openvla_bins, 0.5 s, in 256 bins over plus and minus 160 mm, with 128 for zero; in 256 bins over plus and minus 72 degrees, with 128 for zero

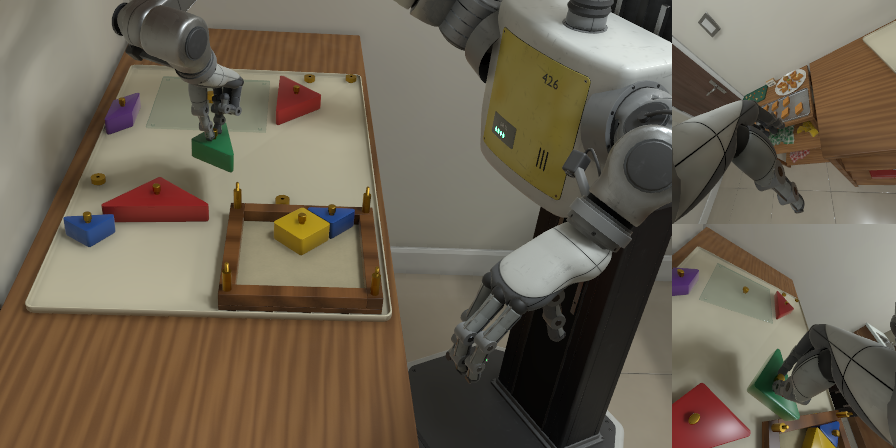R -210 -164 1370, -5 83 56, 44 -49 75, 2, tips 16 37 134, 17 62 135, 7 49 68, -11 47 60. L 184 125 853, -6 82 57, 90 -20 39, 104, tips 9 10 133, 25 -112 135, 6 -113 135, -11 -113 131. Base. Camera 810, 6 -82 -57

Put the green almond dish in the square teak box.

154 147 104 126 158 148 0 128 128 128 128 128 128 128 128 128 128 128 128 128 128 128 128 128 128 255 128 128 128 128 128 128 128 128 128 128 128 128 128 128 128
